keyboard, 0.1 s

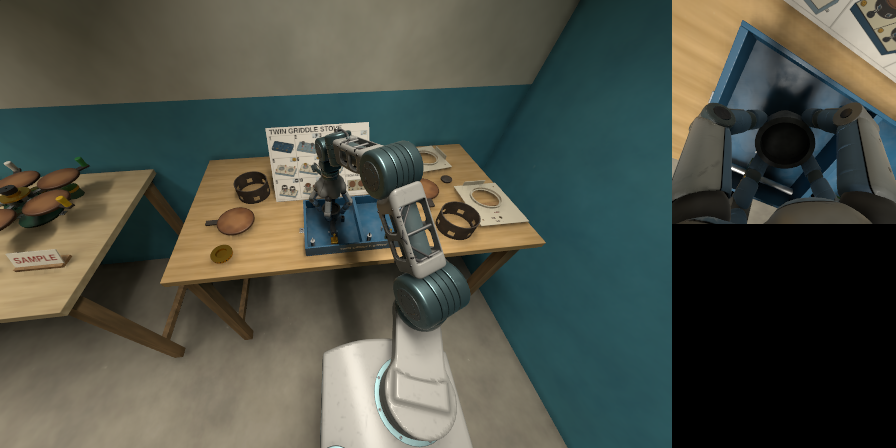R -20 633 621, 0 100 1, 99 0 -13, 65, tips 0 -41 157, 43 0 157, 0 43 157, -41 0 157. Base. Head 0 49. Camera 713, 0 76 65, 100 0 0

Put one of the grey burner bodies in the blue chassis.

> f2 x15
